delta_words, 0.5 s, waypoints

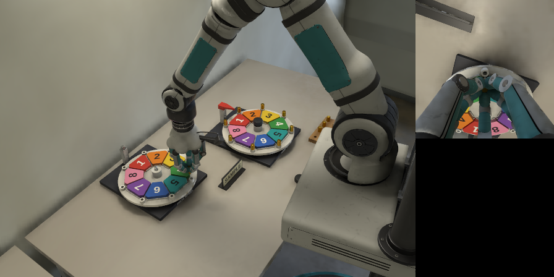R -116 811 866, 0 100 0, -95 0 -31, 6, tips 0 -10 146, 10 -3 146, 6 9 146, -7 9 146, -10 -4 146. Base. Camera 912, -5 63 77, 100 7 0

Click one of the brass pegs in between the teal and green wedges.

R right 2 down 21 near 2 tipaway 0 open 14t500523484i468509472m482474474r519474474l532513472 B500500500
